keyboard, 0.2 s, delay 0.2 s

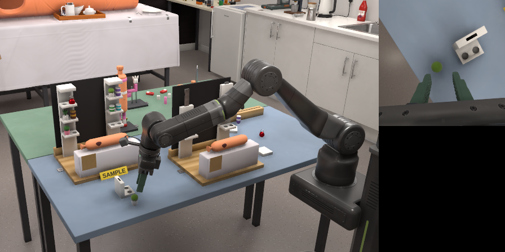R -143 773 1268, -23 97 -1, -11 -1 99, 38. Base. Camera 1607, 1 40 92, 100 -3 0

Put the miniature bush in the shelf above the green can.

> s1
